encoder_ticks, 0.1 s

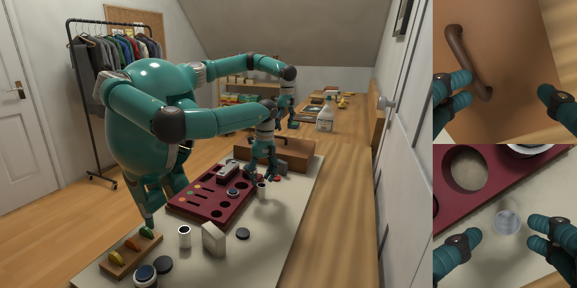R joints 83 36 -67 84 80 -91 4, 500 -65 91, 0 0 -100, 50 87 0, 43, tips 0 -31 145, 12 30 147, -12 29 146. L joints 88 81 -77 103 -82 82 106, 458 331 165, 0 0 -100, 42 91 0, 62, tips 0 40 145, 12 -39 147, -12 -39 147. Torso joints 475. Base. Camera 731 -756 508, -47 80 -37, 87 50 -2
2998,2458,1287,3009,2956,1018,2095,43,0,-31,145,12,30,147,-12,29,146,3048,2971,1168,3222,1113,2978,3259,62,0,40,145,12,-39,147,-12,-39,147,475,0,0,2048

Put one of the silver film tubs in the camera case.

2978,2446,1276,2999,2936,1038,2093,38,0,-27,144,12,27,146,-12,26,145,3048,2972,1168,3223,1113,2978,3259,63,0,40,145,12,-39,147,-12,-40,147,475,0,0,2048
